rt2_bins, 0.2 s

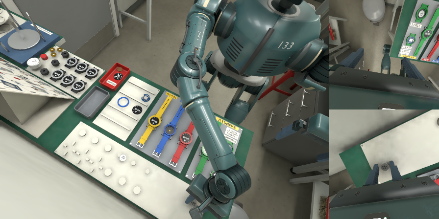R 614 66 20, 33 -5 -94, -15 -99 1, 31. L 343 232 179, 0 0 -100, 0 -100 0, 110. Base. Camera 676 -68 622, -44 -17 -88, -51 85 9

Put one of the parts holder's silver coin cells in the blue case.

0 127 129 123 128 128 128 183 128 128 128 128 128 128 0 128 128 128
